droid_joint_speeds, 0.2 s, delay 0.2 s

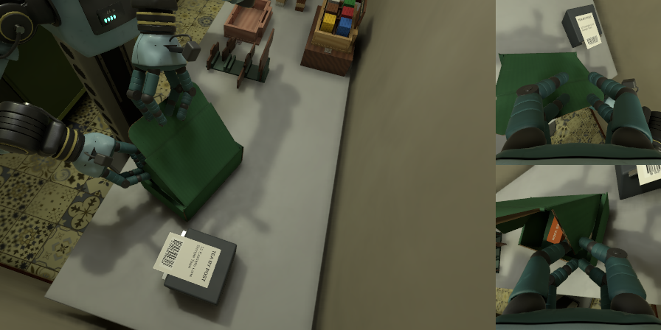R joints -9 53 20 132 -101 79 -71, 434 -263 112, 47 48 -74, 27 -88 -40, 0, tips 19 -8 131, 19 8 132, -19 6 130, -19 -6 130. L joints 89 -5 -65 84 -114 87 -8, 460 -184 250, 35 -43 -83, -12 -90 42, 26, tips 19 21 132, 19 -21 131, -19 -21 131, -19 21 131. Torso joints 610. Base. Camera 761 -371 653, -25 43 -87, 79 61 7

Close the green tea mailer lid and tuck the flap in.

[0.00, 0.00, 0.00, 0.00, 0.00, 0.00, 0.00, 1.00, 0.000, 0.000, 0.000, 0.000, 0.000, 0.000, 0.000, 0.000, 0.000, 0.000, 0.000, 0.000, 0.00, 0.00, -0.01, 0.00, 0.00, 0.00, 0.00, 0.77, 0.000, 0.000, 0.000, 0.000, 0.000, 0.000, 0.000, 0.000, 0.000, 0.000, 0.000, 0.000, 0.000, 0.000, 0.000, 0.00]
